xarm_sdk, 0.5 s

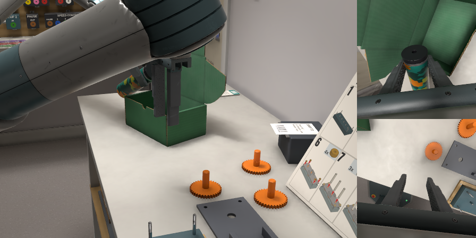R 470 -237 178, 0 0 -100, 1 -100 0, 50. L 620 175 146, 49 3 -87, -68 -61 -41, 52. Base. Camera 63 -997 501, 47 81 -36, 87 -50 1
right.set_servo_cartesian([469.5, -237.5, 178.1, 180.0, 0.0, 0.5])
right.set_gripper_position(333)
left.set_servo_cartesian([620.2, 174.9, 146.0, -154.9, -16.4, -56.0])
left.set_gripper_position(344)
base.move(0.0, 0.0, 0.0)

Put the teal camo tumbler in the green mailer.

right.set_servo_cartesian([469.4, -238.0, 177.9, 180.1, 0.0, 0.5])
left.set_servo_cartesian([646.3, 85.2, 145.3, -158.7, 5.5, -67.1])
left.set_gripper_position(267)
base.move(0.0, 0.2, 0.0)
